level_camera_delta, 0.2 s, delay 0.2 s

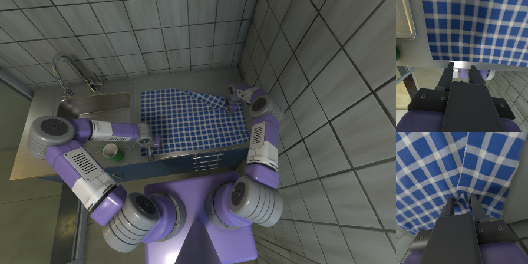R 204 958 576, 0 100 0, 9 0 100, 42. L -229 890 307, 0 100 7, 100 0 2, 40. Camera 973, 0 91 41, 100 0 0

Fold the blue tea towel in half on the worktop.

R500490494500500500500 L439518492493487500500
